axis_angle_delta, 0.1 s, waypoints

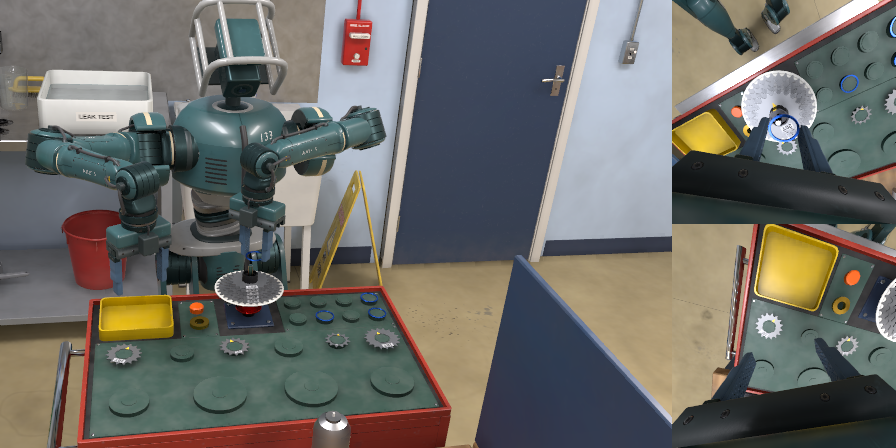R 521 -308 1129, 0 0 -100, -35 94 0, 82. L 442 -55 1122, 1 0 -100, 75 66 1, 41. Base. Camera 1816 -495 1898, -82 37 -43, 37 92 9

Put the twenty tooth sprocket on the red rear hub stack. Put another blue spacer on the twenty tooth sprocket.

right position: 1.1 -3.3 -3.3; rotation: -0.16 -0.23 -0.96 2.1
left position: -0.2 -0.8 -2.5; rotation: -0.99 -0.13 0.02 1.0; gripper: 3.2
base: 0.0 0.0 -0.1
